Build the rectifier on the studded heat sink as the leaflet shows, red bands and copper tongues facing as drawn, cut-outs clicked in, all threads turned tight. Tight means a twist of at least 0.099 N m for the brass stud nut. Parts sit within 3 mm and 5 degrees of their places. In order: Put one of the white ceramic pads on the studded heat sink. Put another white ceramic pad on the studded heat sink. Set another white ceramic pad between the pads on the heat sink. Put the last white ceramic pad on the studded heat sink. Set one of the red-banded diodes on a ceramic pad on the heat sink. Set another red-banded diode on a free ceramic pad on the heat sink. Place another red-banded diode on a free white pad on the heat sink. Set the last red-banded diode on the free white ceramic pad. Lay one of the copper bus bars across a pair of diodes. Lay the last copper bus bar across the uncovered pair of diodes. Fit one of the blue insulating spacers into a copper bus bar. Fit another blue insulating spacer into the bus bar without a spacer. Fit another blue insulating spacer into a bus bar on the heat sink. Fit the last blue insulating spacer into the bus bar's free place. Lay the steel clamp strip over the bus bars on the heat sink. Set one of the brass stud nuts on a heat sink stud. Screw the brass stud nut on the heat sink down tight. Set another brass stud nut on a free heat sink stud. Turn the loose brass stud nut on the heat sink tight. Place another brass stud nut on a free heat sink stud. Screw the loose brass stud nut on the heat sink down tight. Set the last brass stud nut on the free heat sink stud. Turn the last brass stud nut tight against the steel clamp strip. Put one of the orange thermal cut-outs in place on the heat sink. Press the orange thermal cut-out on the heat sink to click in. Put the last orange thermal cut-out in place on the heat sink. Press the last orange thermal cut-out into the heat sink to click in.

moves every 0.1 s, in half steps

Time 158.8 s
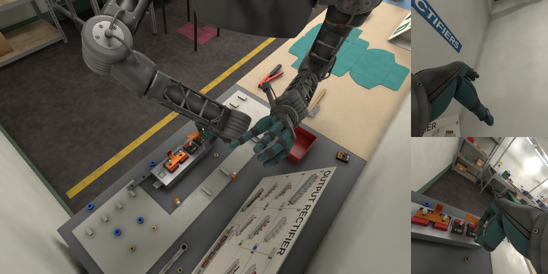C554 R500674377493599510444488582000t517538607i519551609m507545563r490543556e446584371 L521604320418515445472574561096t515512623i521394624m504394625r487393622e600640433

R496520499500470502500
R500518500500480500500
R500514500500488500500
R500512502
R500510500e499514504
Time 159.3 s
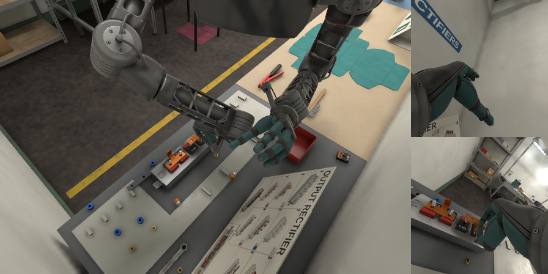C554 R500678377492599509433488573000t517538607i519551609m507545563r490543556e450585370 L521604320418515445472574561096t515512623i521394624m504394625r487393622e600640433

Re495512505
hold
hold
hold
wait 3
R498502500500500502500
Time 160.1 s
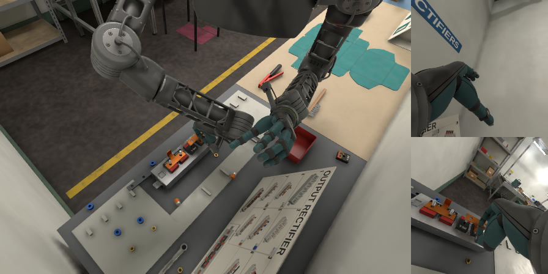C554 R499678377492599509433488573000t517538607i519551609m507545563r490543556e449587371 L521604320418515445472574561096t515512623i521394624m504394625r487393622e600640433

R496504501501500504500
R496506501503500506500
R496506499
R498506498
R498506500500500502500
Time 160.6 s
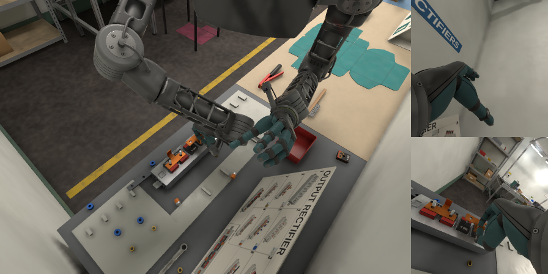C554 R498680377489599511434485573000t517538607i519551609m507545563r490543556e451588371 L521604320418515445472574561096t515512623i521394624m504394625r487393622e600640433

R500508500t504516490i503486489
R500506500
hold
R500500500
hold
hold
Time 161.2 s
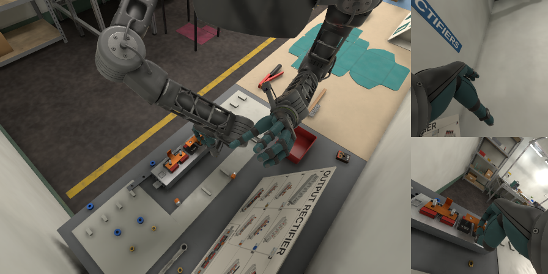C554 R498681377488599511434484573000t517538607i519551609m507545563r490543556e451589371 L521604320418515445472574561096t515512623i521394624m504394625r487393622e600640433

R500500500
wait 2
R500508500
R500516500
R500522500
R500524500e502524510
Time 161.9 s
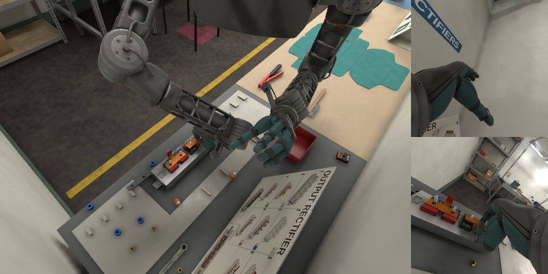C554 R498685377488599511434484573000t517538607i519551609m507545563r490543556e452591371 L521604320418515445472574561096t515512623i521394624m504394625r487393622e600640433

R500522500e498528513
R498516500t503512492i502489492e496522511
Rt501504498i501496498
Rt500499500i500501500
Rt500497500i499503501
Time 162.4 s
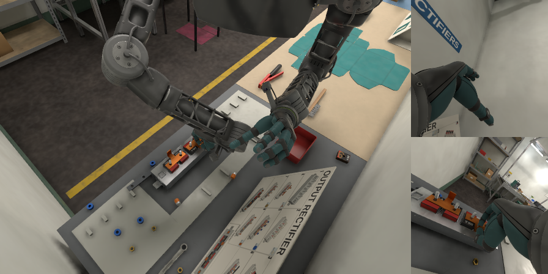C554 R498687377488599511434484573000t517537606i520552609m507545563r490543556e452595373 L521604320418515445473574561096t515512623i521394624m504394625r487393622e600640433

Rt500494501i499506500
Rt500490501i498512499m500499505r500498504
Rt500495500i499509499m500498507r500499505
Rt500500499i499505499m500498507r500499505
Rm499500506r500499506
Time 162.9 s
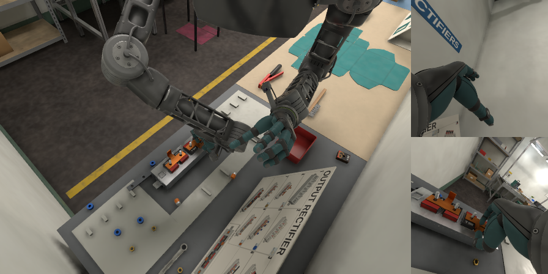C554 R498687377488599511434484573007t517531606i518562608m507543570r490542561e452595373 L521604320418515445472574561096t515512623i521394624m504394625r487393622e600640433

Ri500499500m499500505
Rm500500502r500499504
Rm500500502
hold
R502498500t500494501i499506500
R500484500t500492502i499507500
R498468498500502500500t500493501
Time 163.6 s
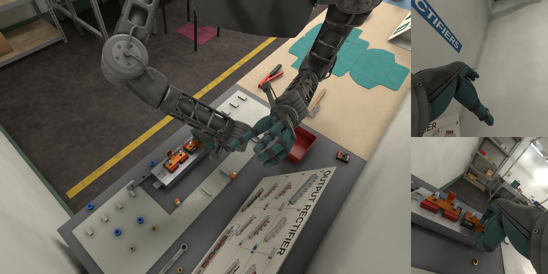C554 R498687377488599511434484573010t517529607i517565608m506543574r490541566e451595373 L521604320418515445472574561096t515512623i521394624m504394625r487393622e600640433

R485454495501516496500t500497500
R468450489503530491500
R442466482502542489500t500500499
R425488479502552487500
R419502478500556486500e400486554
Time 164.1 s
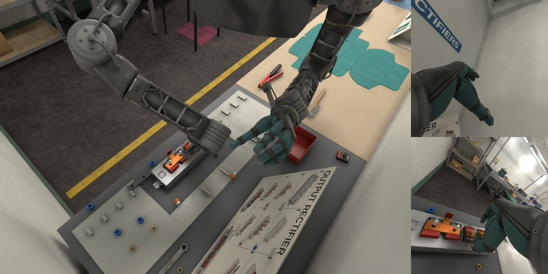C554 R488677374499599514457487590016t517525606i517569608m506543574r490541566e432589379 L521604320418515445473574561096t515512623i521394624m504394625r487393622e600640433

R419506478497558484500e407490561
R423504479497558484500e414490566
R426506481495558485500
R427506480494558487500
R428512482492558487500
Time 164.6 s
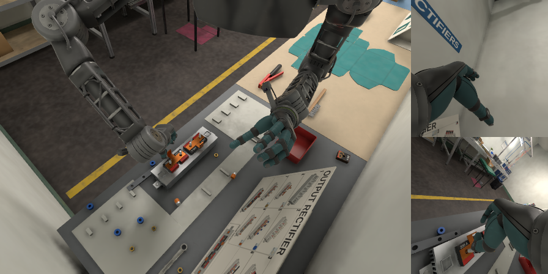C554 R468678368519598505509493599016t517525606i517569608m506543574r490541566e410587397 L521604320418515445473574561096t515512623i521394624m504394625r487393622e600640433

R432526486490558488500
R439542488490556488500e463506565
R460556491490552490500
R477564496491544494500
R492558501493534495500
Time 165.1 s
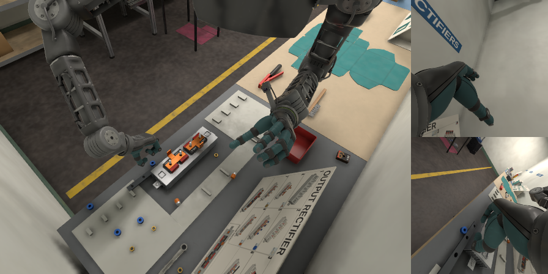C554 R455690364526596485555498583016t517525606i517569608m506543574r490541566e402591412 L521604320418515445473574561096t515512623i521394624m504394625r487393622e600640433

R498546502493524497500
R500530500496514499500
R500518500498508498500
R500514498498504500500
R500512500
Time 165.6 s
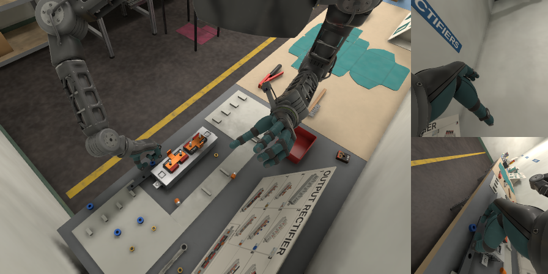C554 R455698364525595479566500575016t517525606i517569608m506543574r490541566e402595416 L521604320418515445472574561096t515512623i521394624m504394625r487393622e600640433

hold
R500502500
R500500500
hold
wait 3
R500506502
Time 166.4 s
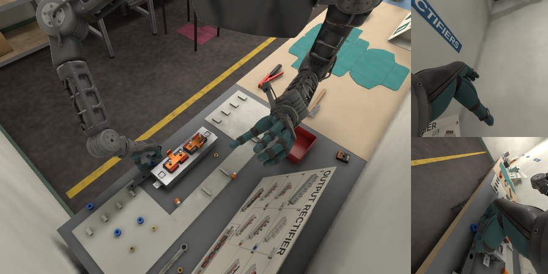C554 R455699364524595479566500575016t517525606i517569608m506543574r490541566e402595415 L521604320418515445472574561096t515512623i521394624m504394625r487393622e600640433

R503512506
R503520506
R503524504
R502520502
R500512500
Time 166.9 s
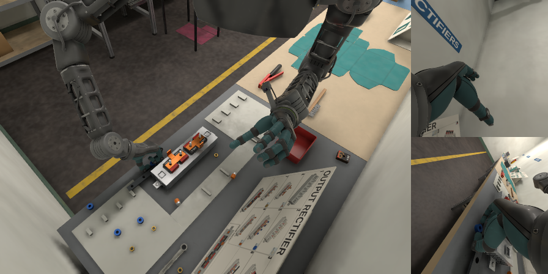C554 R456704365525595479566500575016t517525606i517569608m506543574r490541566e404598415 L521604320418515445472574561096t515512623i521394624m504394625r487393622e600640433

R498506498
hold
hold
Rt500505500i501495500
hold
hold
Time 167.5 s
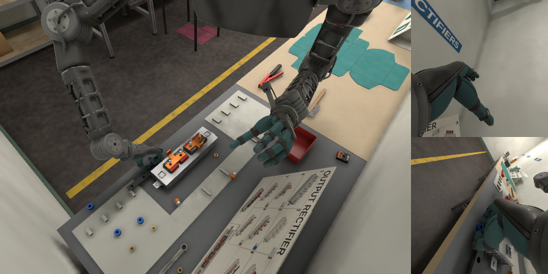C554 R456704365524595479566500575011t517529606i518566608m506543574r490541566e404598415 L521604320418515445472574561096t515512623i521394624m504394625r487393622e600640433

Ri500495500
Rt500501500i500495500
Rt500501500
Rt500498500i500499500
R500502500t500501499i500498499m500500499r500500499
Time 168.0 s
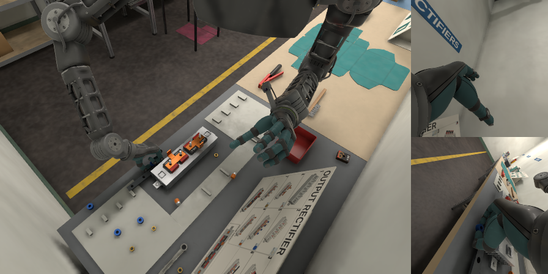C554 R456704365524595479566500575009t517529607i518562608m506543574r490541566e404598415 L521604320418515445472574561096t515512623i521394624m504394625r487393622e600640433

Rt501503498i501497498m500500497r500500497
hold
Rt500504499i500497499m500500497r500500497
Rt500501500i500498500m500500497r500500497
Rm500500497
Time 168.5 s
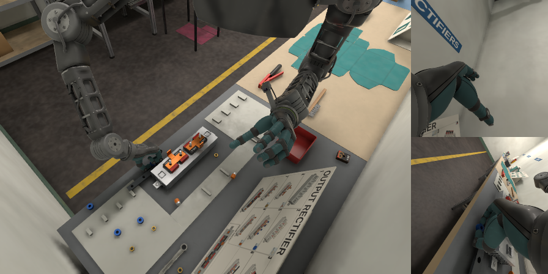C554 R455704365524595479566500575007t518531606i518562607m506543570r490541561e404598415 L521604320418515445472574561096t515512623i521394624m504394625r487393622e600640433

R500498500m500500497r500501498
R500492500e495490497
R500482500
R500466500
R500452502500502500500
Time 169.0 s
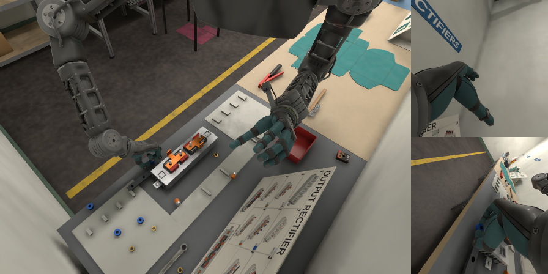C554 R456699365524595478566500575007t518531606i518562608m506543567r490542560e403596415 L521604320418515445472574561096t515512623i521394624m504394625r487393622e600640433

R504436501500514500500
R513426506500528498500
R531428517500540498500e468456550
R551440525502550500500
R566460531500554500500
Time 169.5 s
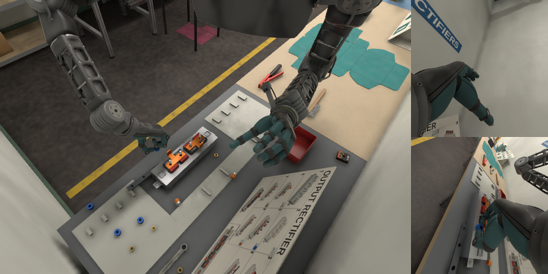C554 R463682369515595472587501549007t518531606i518562608m506543567r490542560e395585426 L521604320418515445473574561096t515512623i521394624m504394625r487393622e600640433

R571478534500554498500
R566488531500550498500
R557492524500544498500
R553494523500540498500
R551494525502536498500e503524520
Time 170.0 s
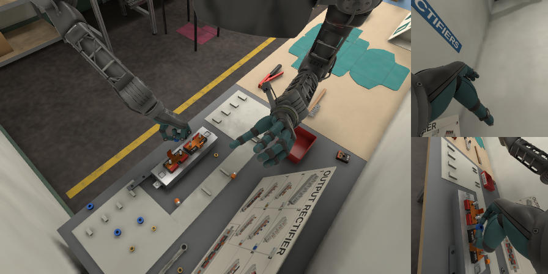C554 R479679376503595467600500509007t518531606i518562608m506543567r490542560e393584432 L521604320418515445472574561096t515512623i521394624m504394625r487393622e600640433

R551494525502534498500e508540531
R551494524500536500500e513552538
R555494525500536500500e519560537
R559494526500538500500e526566532
R548500520498532500500
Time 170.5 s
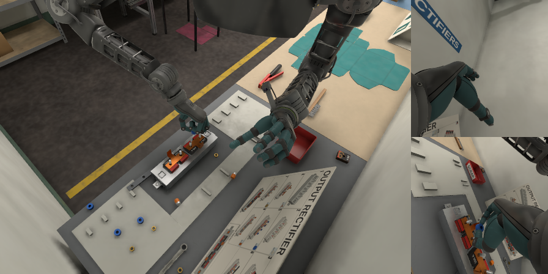C554 R494677383493595469597500476007t518531606i518562608m506543567r490542560e398598441 L521604320418515445473574561096t515512623i521394624m504394625r487393622e600640433

R535510512498524500500
R517516507500514500500
R507516503500506500500
R500514500
R500512500
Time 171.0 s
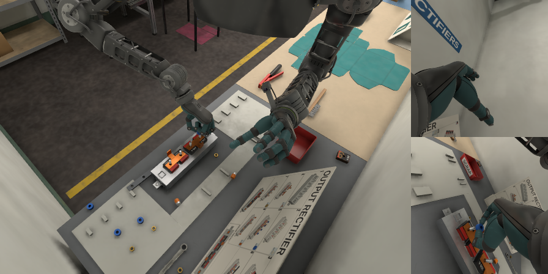C554 R497680384490595469595500468007t518531606i518562608m506543567r490542560e402606443 L521604320418515445472574561096t515512623i521394624m504394625r487393622e600640433

hold
hold
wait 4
R500500500500502500500
hold
R500500500500500500500
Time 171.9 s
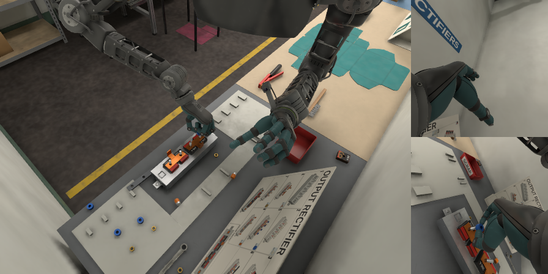C554 R497681384489595469594500467007t518531606i518562608m506543567r490542560e402606444 L521604320418515445472574561096t515512623i521394624m504394625r487393622e600640433

hold
hold
R500504502
R503508504
R504510501
R502510500t499500500i501497499m500500501r500500501
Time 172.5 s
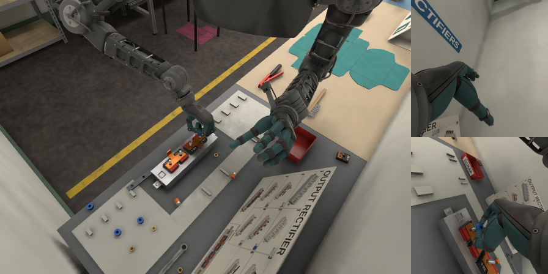C554 R497682385489595469595500467007t518531606i518562608m506543567r490542560e403607444 L521604320418515445472574561096t515512623i521394624m504394625r487393622e600640433

R500512500
R500514500
R500520500
R500524500
R500520500
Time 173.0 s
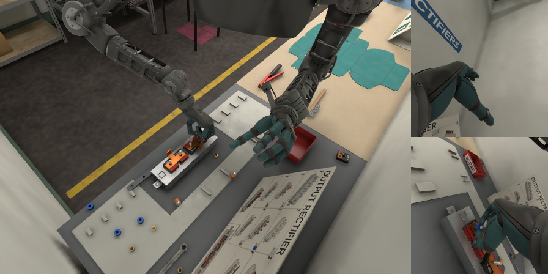C554 R498687385490595469595500467007t517530607i519561608m506543568r490542561e404609444 L521604320418515445472574561096t515512623i521394624m504394625r487393622e600640433

R500514500i500498499
R500508500i500499500
Rt500499500i500501500
Rt500497501i500503500
Rt500495500i500505500
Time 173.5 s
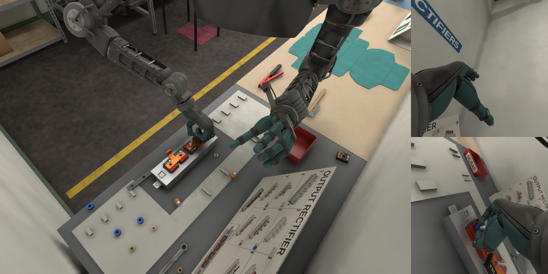C554 R498689385490595469595500467009t517529607i518563607m506543568r490542561e404610444 L521604320418515445472574561096t515512623i521394624m504394625r487393622e600640433

hold
Rt500498499
hold
hold
hold
R500484500
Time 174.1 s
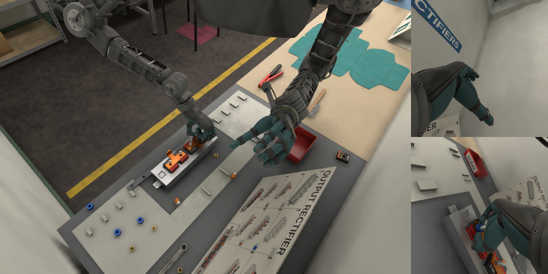C554 R498689385489595469595500467015t517525606i518567608m506544568r490542561e404610444 L521604320418515445472574561096t515512623i521394624m504394625r487393622e600640433

R498466498502500500500
R493446493509500496500i499501500m500500502r500499502
R487440484519500493500t500501500m500500504r500499503
R476456470529500491500m500500505r500499504
R466480457534500488500e479448439
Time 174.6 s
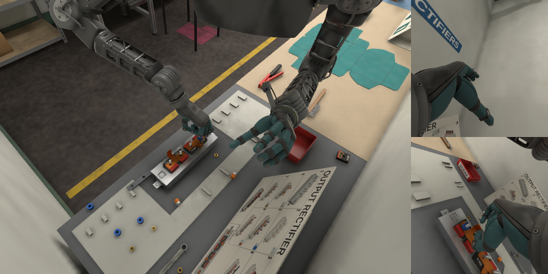C554 R494677381494599485595500468014t517526606i517567608m506543572r490540564e400602438 L521604320418515445472574561096t515512623i521394624m504394625r487393622e600640433

R466492457532500488500m500500502r500500502
R471494464525500492500m500500501
R487496482513500494500r500500501
hold
hold
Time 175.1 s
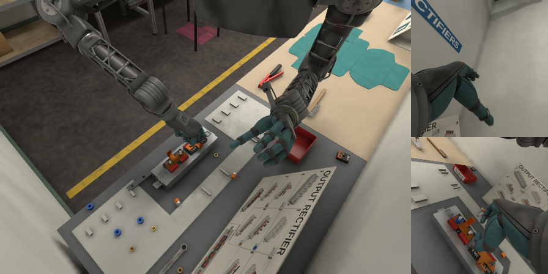C554 R489676375500600500595500468014t517526606i517568608m506543574r490540566e398595430 L521604320418515445472574561096t515512623i521394624m504394625r487393622e600640433

hold
R500500500
Rt500498503i499503504m500500503
Rt501490512i500513514m499503519
Rt502476517i501527517m498519539
Rt498467514i505532512m500552547
Rt497471506i505524503m501555533
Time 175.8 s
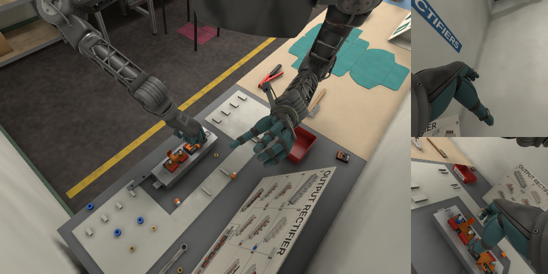C554 R489676375500600500595500468057t518505624i518594625m504560613r490540566e398595430 L521604320418515445472574561096t515512623i521394624m504394625r487393622e600640433

Ri506511499m502545513
Ri503503499m501521500
hold
hold
Rm500501500
hold
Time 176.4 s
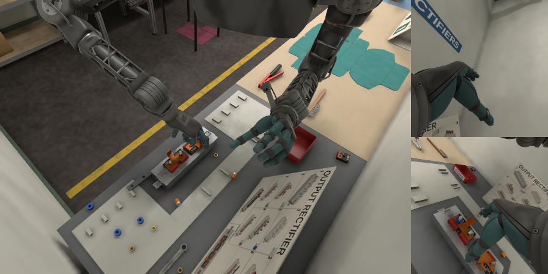C554 R489676375500600500595500468096t515488623i523603625m506606625r490540566e398595430 L521604320418515445472574561096t515512623i521394624m504394625r487393622e600640433

Rt500508501i500497500m500495500
R497488494502502500500t500516501i500489500m500488500
R491478485502506500500t500515501m500488500
R477484461500512500500t500513500m500488500
R461498438498518500500t500513500i501492499m500488500
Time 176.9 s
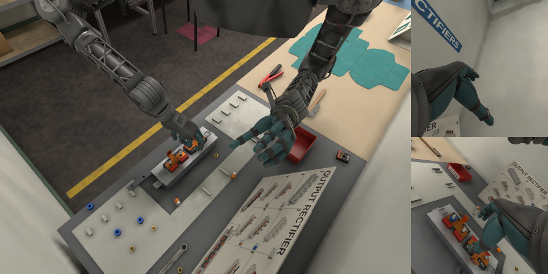C554 R486674370500600500592500462071t515506624i523592625m506592625r490540566e397593430 L521604320418515445472574561096t515512623i521394624m504394625r487393622e600640433

R448506414500528500500t499515500i501488500m500488500
R442510401500536500500t500514500i500488500m500488500
R439510397500542500500t500511500i500488500m500488500
R438510399500544500500t500508500i500488500m500488500e510504474
R437510397498544500500t500501500i500490500m500495500
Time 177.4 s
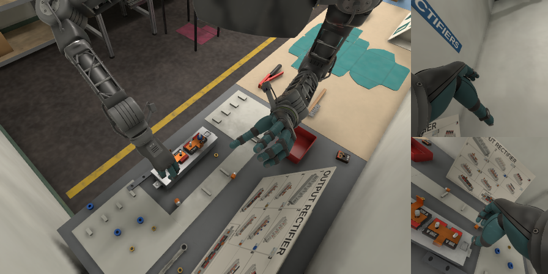C554 R470676343500600501573500432035t515523624i524573625m506573625r490540566e399594424 L521604320418515445472574561096t515512623i521394624m504394625r487393622e600640433

R439510397498544500500t500502500i500495500m500495500
R439510397500544500500i500499500m500498500
R440512399500542500500t500507498i500498499m500496499r500500498
R446528410498538500500t500501500i500499500m500499500r500499500
R455544429498532500500t500504499i500496499m500498499r500500499
